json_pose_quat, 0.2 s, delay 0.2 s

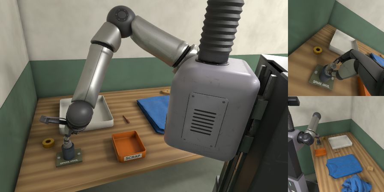R 472 -4 94, 31 16 -94, 45 -89 0, 8, tips 13 25 105, 13 54 106, 6 37 54, -8 36 48. Base. Camera 68 414 526, 27 -86 -43, -94 -33 7
{"arm": {"position": [0.472, -0.004, 0.094], "rotation": [0.041, -0.958, -0.228, -0.172], "gripper": 0.008, "thumb": [0.013, 0.025, 0.105], "index": [0.013, 0.054, 0.106], "middle": [0.006, 0.037, 0.054], "ring": [-0.008, 0.036, 0.048]}, "base": [0.000, 0.000, 0.000]}

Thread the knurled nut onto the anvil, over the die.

{"arm": {"gripper": 0.019, "thumb": [0.013, 0.017, 0.105], "index": [0.013, 0.062, 0.106], "middle": [0.006, 0.037, 0.059], "ring": [-0.008, 0.035, 0.052]}}
